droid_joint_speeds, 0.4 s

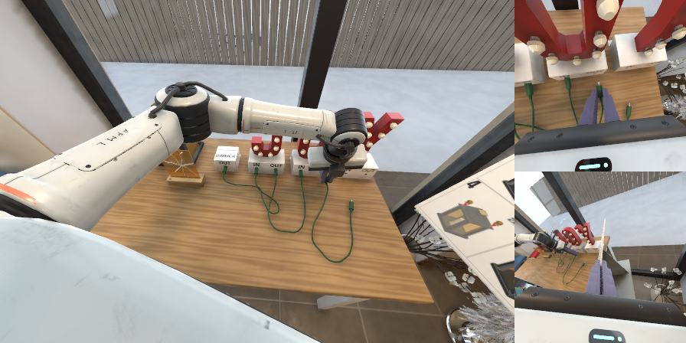R joints 86 90 -68 65 -40 87 -36, 462 -522 302, 54 68 -50, 47 -73 -49, 3. L joints 87 5 -95 78 -110 74 -87, 557 -50 57, 35 -8 -93, 26 -95 18, 13. Torso joints 282. Base. Head 21 48. Camera 143 29 489, 62 24 -74, 37 -93 0

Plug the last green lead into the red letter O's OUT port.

[0.00, 0.00, 0.00, 0.00, 0.00, 0.00, 0.00, 1.00, -0.04, -0.09, -0.08, -0.13, -0.07, 0.01, 0.05, 1.00, 0.000, 0.000, 0.000, 0.000, 0.00, 0.00]
